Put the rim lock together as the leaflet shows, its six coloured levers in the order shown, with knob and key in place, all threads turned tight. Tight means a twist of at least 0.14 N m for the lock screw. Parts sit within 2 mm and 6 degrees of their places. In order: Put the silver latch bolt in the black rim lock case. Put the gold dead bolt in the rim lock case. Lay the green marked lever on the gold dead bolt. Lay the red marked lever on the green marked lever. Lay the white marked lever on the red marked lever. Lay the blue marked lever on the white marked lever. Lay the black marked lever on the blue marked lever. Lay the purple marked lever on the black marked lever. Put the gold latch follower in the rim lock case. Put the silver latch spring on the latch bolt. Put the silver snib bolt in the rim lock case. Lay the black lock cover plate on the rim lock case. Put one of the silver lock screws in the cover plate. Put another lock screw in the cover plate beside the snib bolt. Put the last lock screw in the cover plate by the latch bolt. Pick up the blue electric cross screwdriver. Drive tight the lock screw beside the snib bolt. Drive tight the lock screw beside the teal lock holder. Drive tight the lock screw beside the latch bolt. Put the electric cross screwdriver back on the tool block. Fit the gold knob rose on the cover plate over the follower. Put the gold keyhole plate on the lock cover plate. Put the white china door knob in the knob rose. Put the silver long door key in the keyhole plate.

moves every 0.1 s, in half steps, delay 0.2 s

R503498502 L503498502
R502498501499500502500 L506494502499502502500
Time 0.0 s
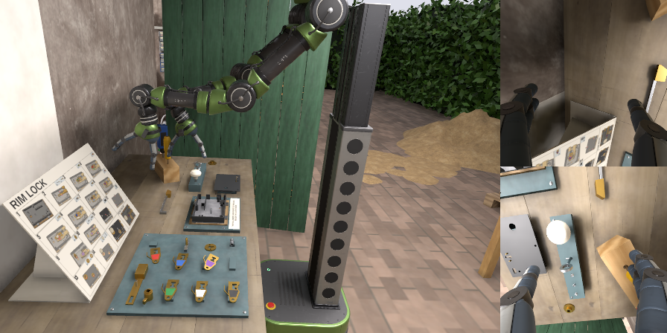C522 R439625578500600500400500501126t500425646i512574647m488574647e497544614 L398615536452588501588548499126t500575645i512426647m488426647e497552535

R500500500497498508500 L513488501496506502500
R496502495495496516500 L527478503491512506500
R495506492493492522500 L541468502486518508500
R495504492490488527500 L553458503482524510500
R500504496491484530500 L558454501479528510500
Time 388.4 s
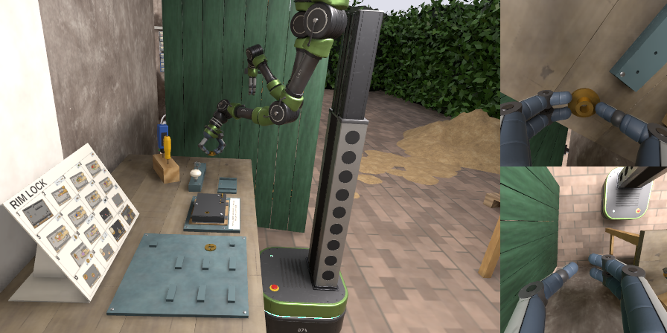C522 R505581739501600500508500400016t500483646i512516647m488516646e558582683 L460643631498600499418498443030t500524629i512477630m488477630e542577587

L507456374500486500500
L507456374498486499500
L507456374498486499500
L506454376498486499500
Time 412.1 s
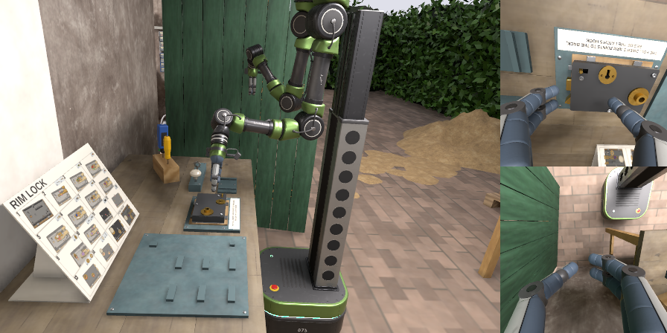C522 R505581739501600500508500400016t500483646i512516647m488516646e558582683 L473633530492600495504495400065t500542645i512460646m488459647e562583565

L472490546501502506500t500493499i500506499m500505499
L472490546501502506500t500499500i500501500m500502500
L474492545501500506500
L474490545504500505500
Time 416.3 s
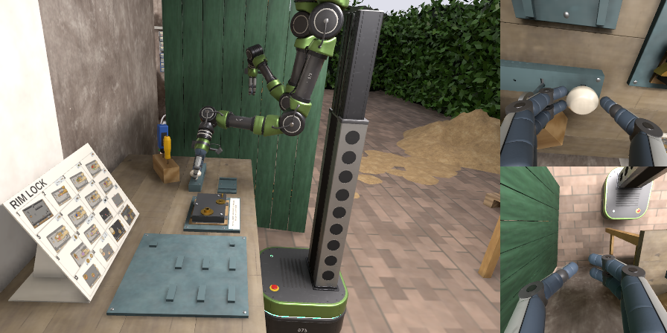C522 R505581739501600500508500400016t500483646i512516647m488516646e558582683 L451640566479598500504500400045t500531645i512469646m488469647e547581569

Lt500499500i500501500m500501500
Lt500490497i500507498m500508498
Lt500482494i500514496m500515496
Lt500476491i500518494m500520494
Li500518495
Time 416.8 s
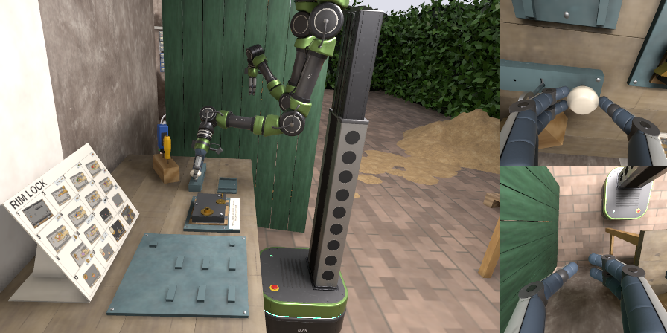C522 R505581739501600500508500400016t500483646i512516647m488516646e558582683 L451640566479598500504500400040t500529645i512472646m488471647e547581569

Li500519494m500520494
hold
hold
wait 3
L502498497
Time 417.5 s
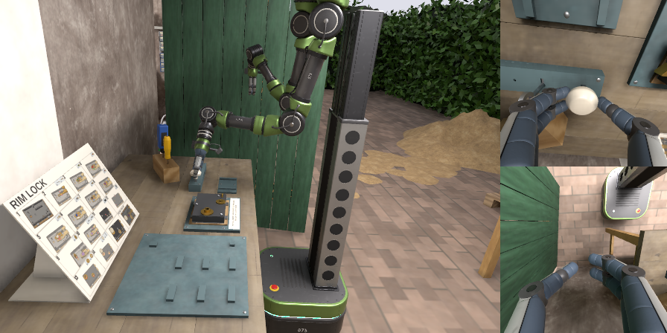C522 R505581739501600500508500400016t500483646i512516647m488516646e558582683 L451640566479598500504501400038t500527644i512473646m488471646e547581569

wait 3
L503492499
L503484499
L501472498
L501460498
L501450498
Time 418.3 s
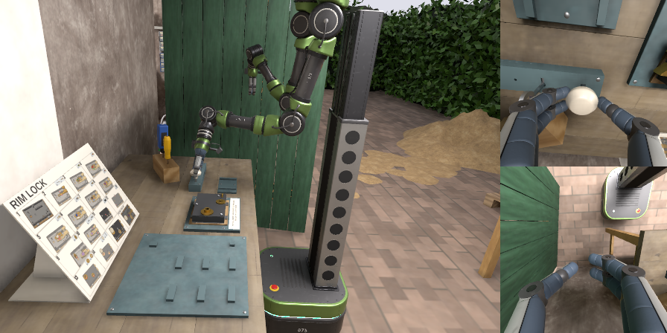C522 R505581739501600500508500400016t500483646i512516647m488516646e558582683 L451639566479598500504501400038t500527644i512473646m488471646e547581569

L503446495
L505448484
L509454468
L519466436
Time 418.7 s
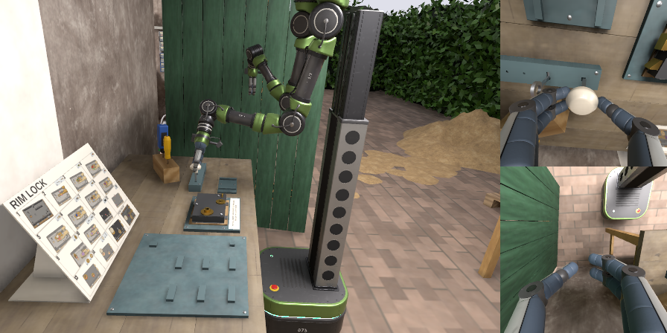C522 R505581739501600500508500400016t500483646i512516647m488516646e558582683 L451630565479598500504501400038t500527644i512473646m488471646e547581569

L526476407
L534486381502500501500
L535490368
L538494360501500503500
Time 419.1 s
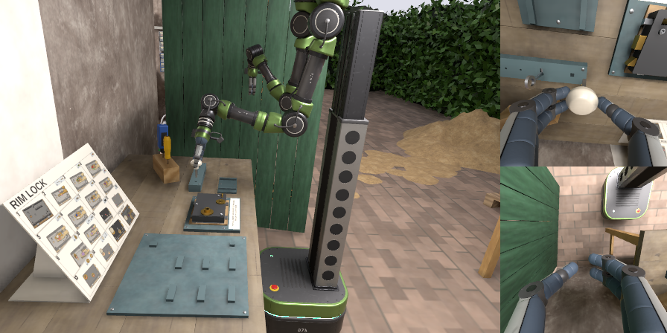C522 R505581739501600500508500400016t500483646i512516647m488516646e558582683 L454625554479598500504501400038t500527644i512473646m488471646e551582567

L538494360
L538494360
L537492362500500500500
L537492362502500501500
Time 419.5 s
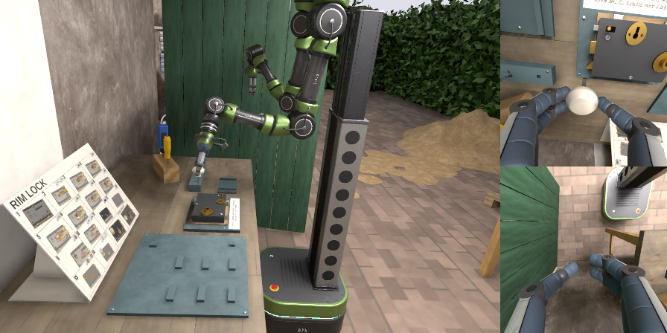C522 R505581738501600500508500400016t500483646i512516647m488516646e558582683 L460624530478598501504502400038t500527644i512473646m488471646e555582564

L537494365
L534500381
L527506403499500502500
L518510435
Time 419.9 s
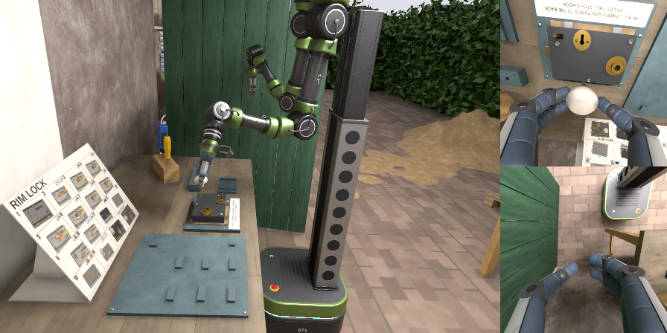C522 R505581739501600500508500400016t500483646i512516647m488516646e558582683 L466623507478597503504503400038t500527644i512473646m488471646e554582560

L511512464
L506508487
L505504496
hold
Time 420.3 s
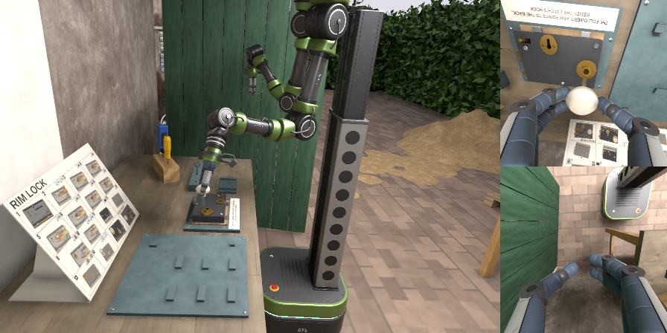C522 R505581738501600500508500400016t500483646i512516647m488516646e558582683 L468625496477597503503503400038t500527644i512473646m488471646e553582558

hold
L502498501t500479493m500521494
hold
hold
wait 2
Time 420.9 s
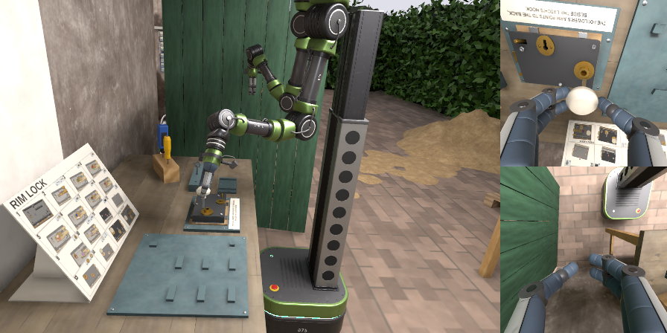C522 R505581738501600500508500400016t500483646i512516647m488516646e558582683 L468626496477597502504503400038t500527644i512473646m488471646e553582558

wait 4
L502498501
hold
hold
L503498502
L506500502
L511500502502500501500
L513500501502502501500
L513500501
L513500501502502501500
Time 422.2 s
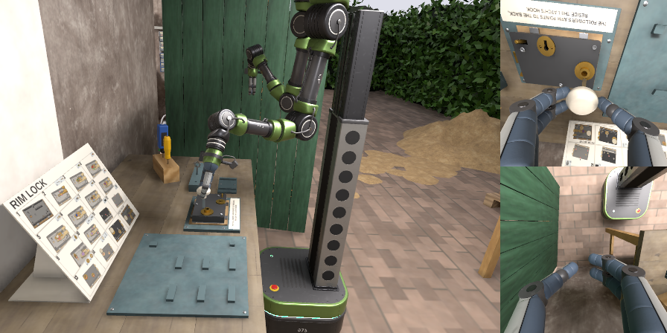C522 R505581738501600500508500400016t500483646i512516647m488516646e558582683 L469626496477597503504503400038t500527644i512473646m488471646e554582558

L513500501
L512502500502502501500
L509504501
L506508502
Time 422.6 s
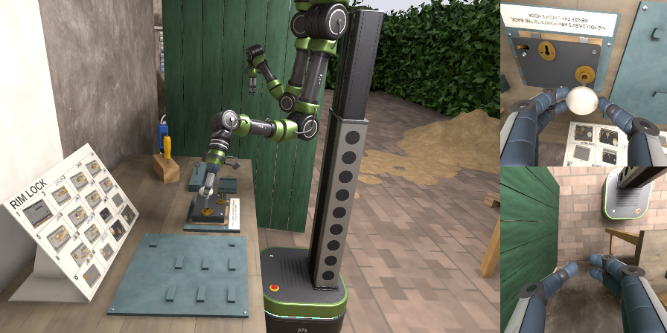C522 R505581738501600500508500400016t500483646i512516647m488516646e558582683 L471626496477597504502504400038t500527644i512473646m488471646e556582559

hold
L504506500
L503502499
hold
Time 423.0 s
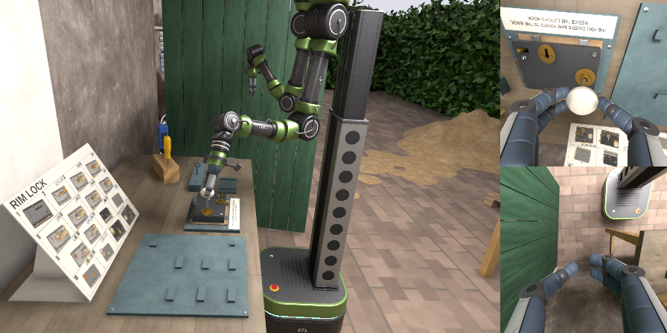C522 R505581738501600500508500400016t500483646i512516647m488516646e558582683 L472628496477597504502505400038t500527644i512473646m488471646e556582559

hold
hold
L502500501
L502502501
L503506499
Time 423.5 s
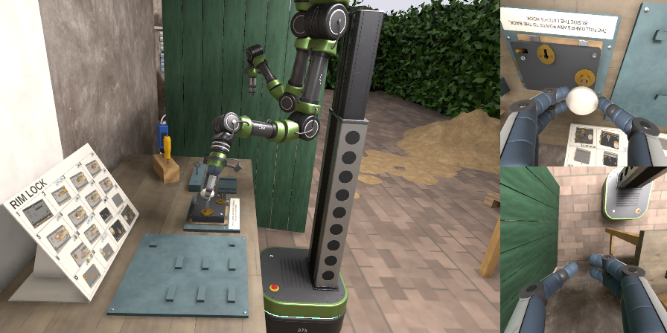C522 R505581738501600500508500400016t500483646i512516647m488516646e558582683 L472628496477597504502505400038t500527644i512473646m488471646e556582559

L503510499t500480494
L503512499
L503512499
L503510499
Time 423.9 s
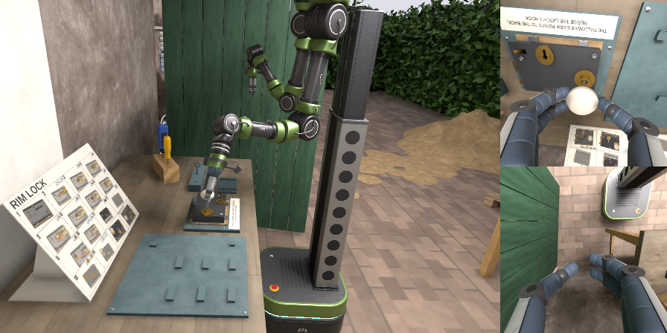C522 R505581738501600500508500400016t500483646i512516647m488516646e558582683 L472630496477597504502505400038t500527645i512473646m488471646e556582559

L503506499
hold
L502500501
hold
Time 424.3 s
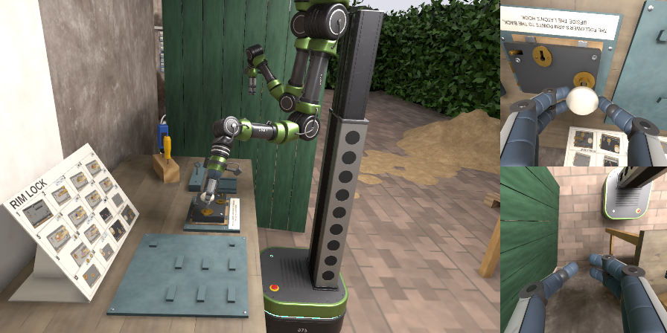C522 R505581738501600500508500400016t500483646i512516647m488516646e558582683 L472631496477597504502505400038t500527645i512473646m488472646e556582559

hold
hold
L502502501
L502506501
L502514501
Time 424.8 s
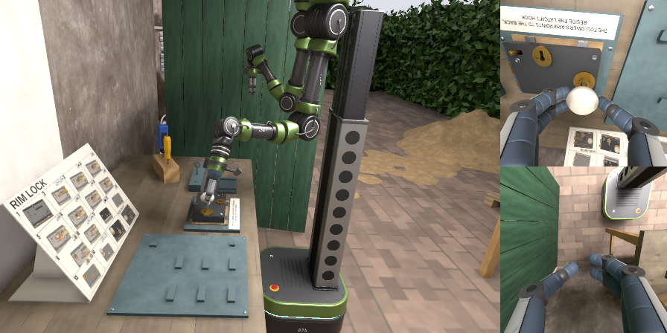C522 R505581738501600500508500400016t500483646i512516647m488516646e558582683 L472632496477597504502505400038t500527645i512473646m488472646e556582559

L503520499
L503522499
L503520499
L502514501
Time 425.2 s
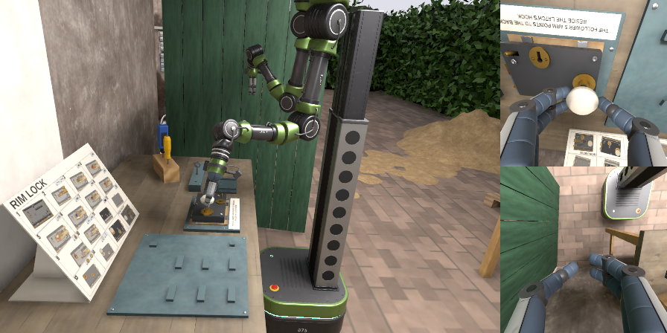C522 R505581738501600500508500400016t500483646i512516647m488516646e558582683 L472635496477597504502505400038t500527645i512473646m488472646e556582560

L502508501
hold
hold
hold
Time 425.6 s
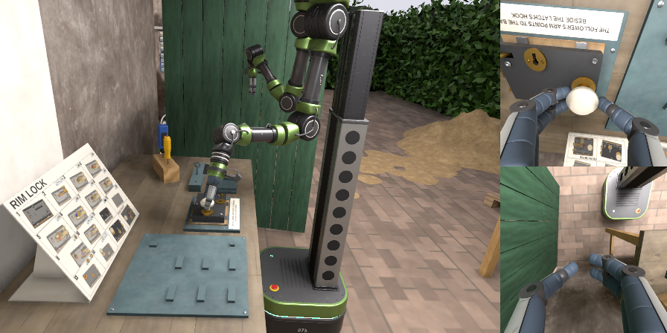C522 R505581738501600500508500400016t500483646i512516647m488516646e558582683 L472637496477597504502504400038t500528645i512473646m488471646e557582560

hold
Lt500484496i500514496m500516496
Lt500495499i500505499m500505499
Lt500501500i500499500m500499500
Lt500502500i500498500m500498500
Lt500503500i500497500m500497500
Lt500504500i500496500m500496500
Lt500507500i500493500m500494500
Lm500496500
hold
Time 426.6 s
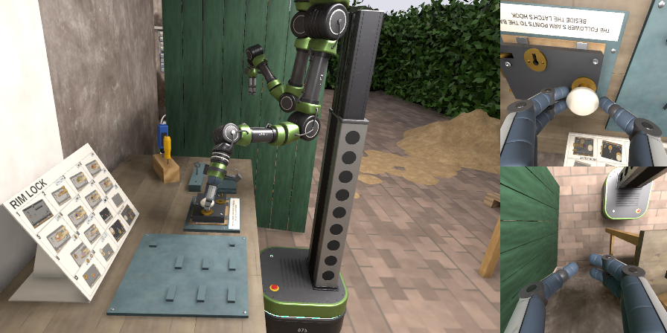C522 R505581738501600500508500400016t500483646i512516647m488516646e558582683 L472637496477597504502505400046t500532645i512469646m488468646e557582560

Lm500499500
hold
hold
L503490499
L502478501
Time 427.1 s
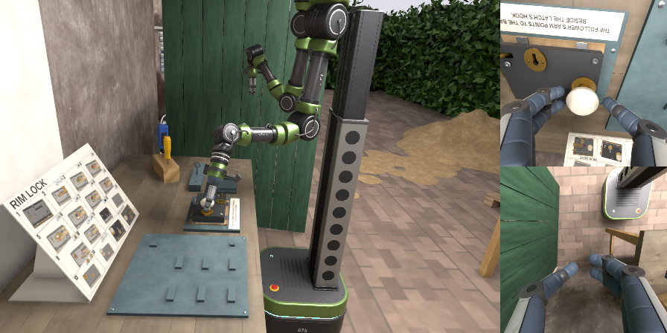C522 R505581738501600500508500400016t500483646i512516647m488516646e558582683 L472637496477597504502505400055t500537645i512464646m488464646e557582560

L501460503
L499446509t500496500i500504500m500504500
L495444530501500498500t500488500i500512500m500512500
L488452556502500497500
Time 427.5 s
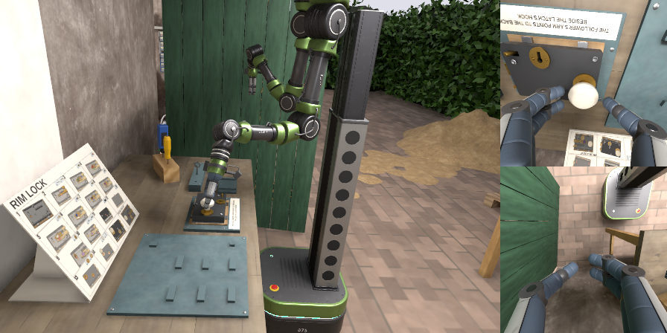C522 R505581738501600500508500400016t500483646i512516647m488516646e558582683 L472632497477597504502505400055t500536645i512465646m488465646e556582560

L478468590504500493500t500489500i500511500m500512500
L471482615505500492500t500499500i500500501m500501500
L468492631506500490500t500493498i500506499m500506498
L467496636506500490500t500498500i500503500m500503500
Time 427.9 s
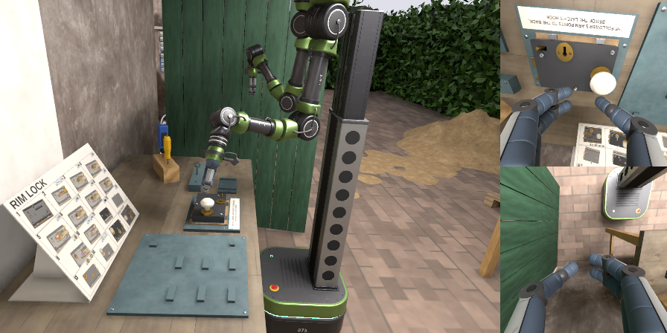C522 R505581738501600500508500400016t500483646i512516647m488516646e558582683 L468625510480598506502506400030t500524645i512476646m488477647e556582561

L466496638506500490500t500497501i500505500m500504500
L465496637506500490500t500498501i500504500m500503501
L466496638506500490500t500499500i500501500m500501500
L466496638506500490500t500487495i500510497m500510497
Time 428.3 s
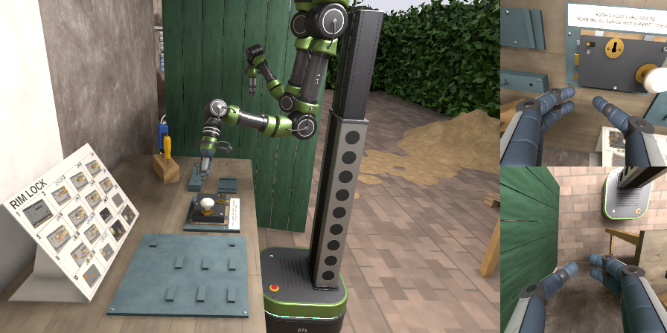C522 R505581739501600500508500400016t500483646i512516647m488516646e558582683 L462625533486599508503509400024t500521645i512480646m488480646e554582564

L466496638506498490500t500498500i500501500m500501500
L466498638506498490500t500493498i500506498m500506498
L466496638506500490500t500505503i500497502m500496502
L466496635506500490500m500497501
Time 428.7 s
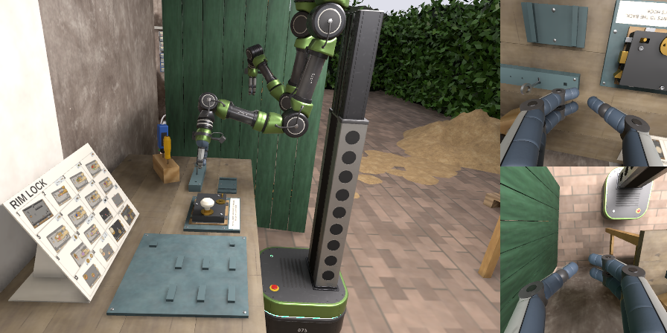C522 R505581739501600500508500400016t500483646i512516647m488516646e558582683 L456625557492599511504512401013t500515644i512485645m488485645e546581567

L470500624506500490500
L474506607505500492500
L483510575504500493500i500499500
L490512546
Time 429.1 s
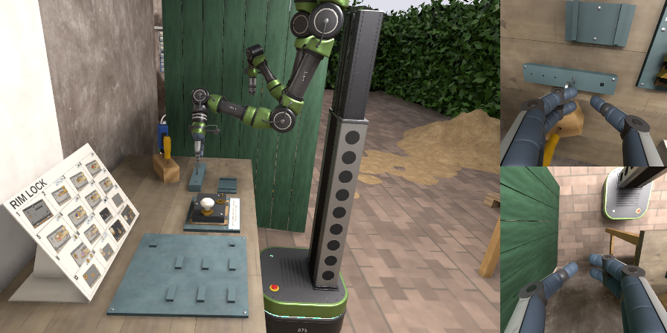C522 R505581739501600500508500400016t500483646i512516647m488516646e558582683 L451625579497599514505514401019t500519646i512483647m488482646e536578572

hold
hold
hold
hold
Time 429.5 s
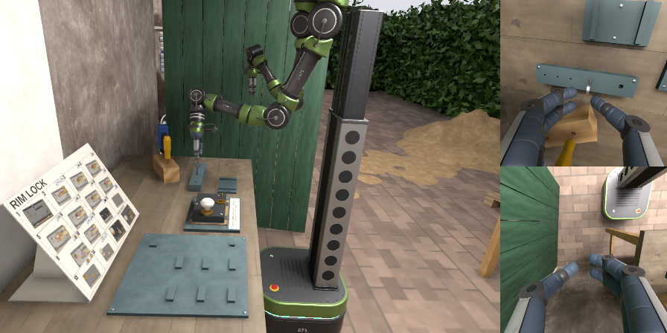C522 R505581739501600500508500400016t500483646i512516647m488516646e558582683 L449626585499599515505515401020t500519646i512482647m488482646e533576574

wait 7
L499502497502500501500
L497506498503500502500
L493514496506502502500
L492522497508502503500
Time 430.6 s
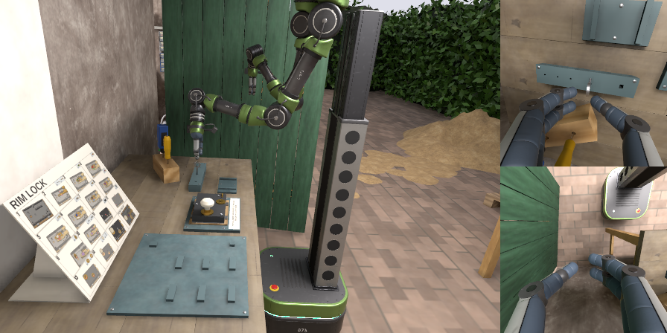C522 R505581739501600500508500400016t500483646i512516647m488516646e558582683 L449627585499599516505516401020t500519646i512482647m488482646e533576574

L493532496
L497538498505500503500
L499538497
L501534498
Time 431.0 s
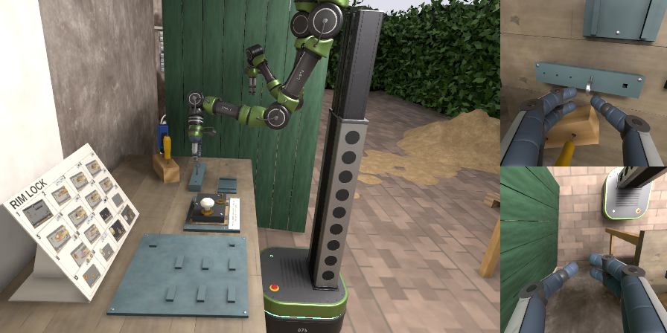C522 R505581739501600500508500400016t500483646i512516647m488516646e558582683 L448631585498598519504519402020t500519646i512482647m488482646e533576573

L501524498
L503516499
hold
hold
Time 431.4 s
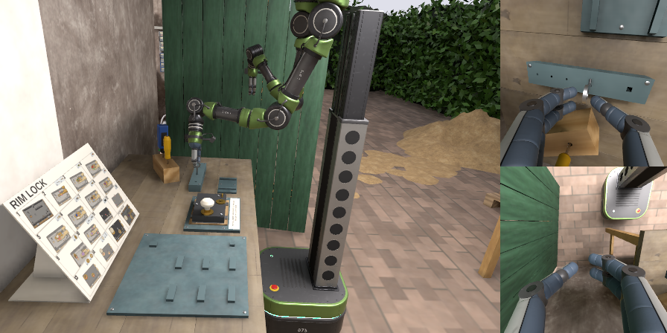C522 R505581739501600500508500400016t500483646i512516647m488516646e558582683 L447637585497598520504520402020t500519646i512482647m488482646e533576573

hold
Lt500494500i500506500m500504500
hold
Lt500494500m500504500
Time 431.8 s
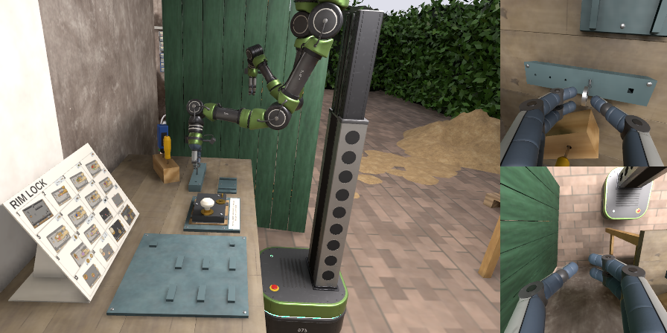C522 R505581739501600500508500400016t500483646i512516647m488516646e558582683 L447637585497598520504520402018t500518646i512483647m488483646e533577573

Lt500494500i500506500m500505500
Lt500494500i500506500
Lt500494500i500506500m500505500
Lt500495499i500506499m500505500
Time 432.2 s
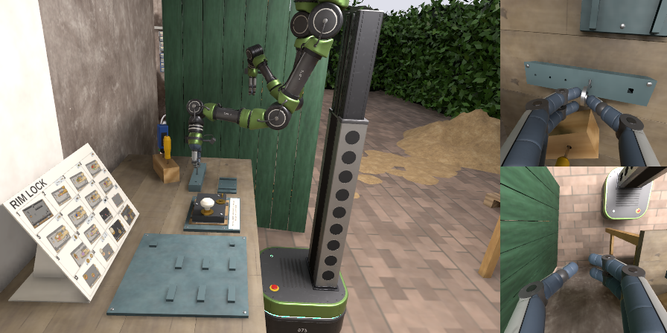C522 R505581739501600500508500400016t500483646i512516647m488516646e558582683 L447637585497598520504520402004t500510646i512490647m488488646e533577573

Lt500499499i500501499m500505500
Lt500496498i500503498m500501499
Lt500491496i500506497m500504497
Lt500486494i500510496m500507496
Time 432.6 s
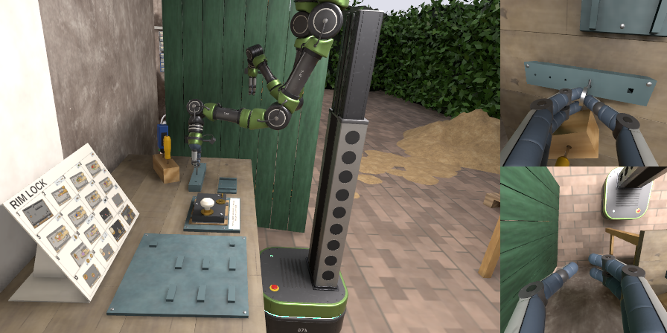C522 R505581739501600500508500400016t500483646i512516647m488516646e558582683 L447637585497598520504520402000t500509646i512492647m488491647e533577573

Lt500486493i500511496m500509496
Lt500487494
L502498501i500511495m500504498
Lt500489495m500502500
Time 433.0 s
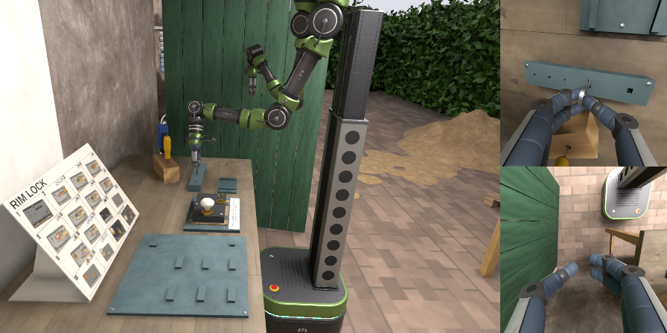C522 R505581738501600500508500400016t500483646i512516647m488516646e558582683 L447638584497598520505520402000t500505644i512493647m488496644e533577573

Lm500501500
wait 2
L503492502
L503486502
L503474502
L501460503
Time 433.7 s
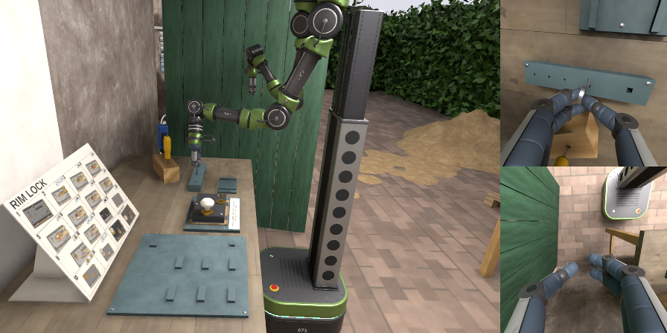C522 R505581738501600500508500400016t500483646i512516647m488516646e558582683 L447637584497598520505520402000t500505645i512493647m488496644e533577573

L501450503i500512494
L503450499
L505450492m500504498
L511456479i500509496
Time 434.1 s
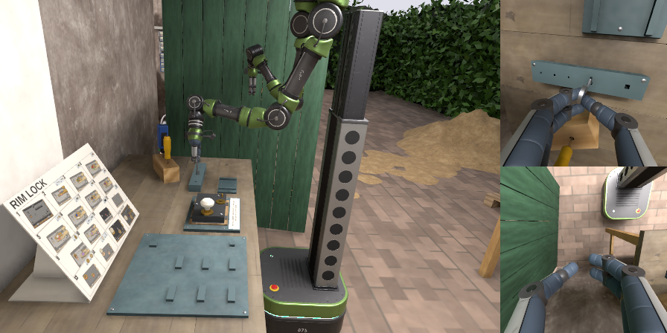C522 R505581739501600500508500400016t500483646i512516647m488516646e558582683 L447630585497598520504520402000t500503644i512495646m488495645e533576573

L524468451
L537482424498502499500t500493497i500507497m500503499
L549492401t500495498i500506498m500501500
L557494389
